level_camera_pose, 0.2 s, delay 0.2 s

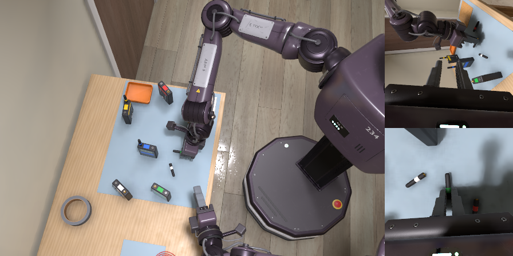R -30 1280 421, -28 96 -9, 16 14 98, 9. L 14 1089 228, -23 33 92, 1 94 -34, 26. Camera 1302, 0 93 37, 100 0 0
R492820355472596491516514598009 L504772307477533592501594466026

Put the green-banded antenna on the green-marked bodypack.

R495803352477596483486514598000
